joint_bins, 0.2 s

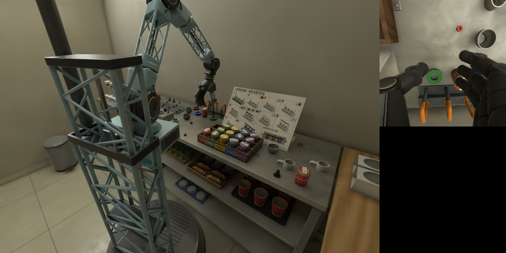R joints -11 31 -23 111 21 50 -98, 636 -53 939, -11 10 -99, 30 95 6, 56, tips 0 -40 176, 30 39 178, 0 39 178, -30 38 178. Torso joints 477. Base. Camera -435 -510 1367, 78 43 -46, 47 -88 -3

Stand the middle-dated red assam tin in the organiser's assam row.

128 142 135 103 121 143 120 94 128 128 128 128 128 128 128 128 128 128 128 128 128 128 128 128
